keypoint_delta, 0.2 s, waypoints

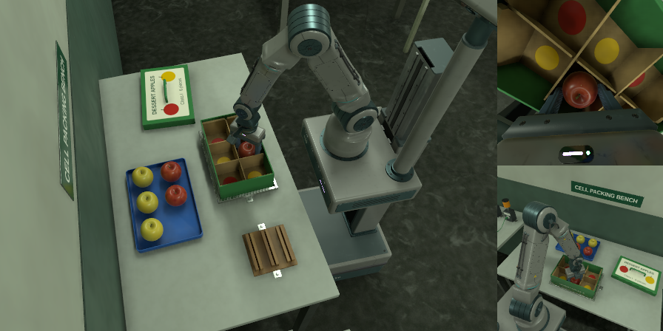R 0 1151 837, 0 100 0, -86 0 50, 68. Base. Camera 1205, 0 83 55, 100 0 0

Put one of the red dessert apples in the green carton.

R500500500513500492487500507 B500500500
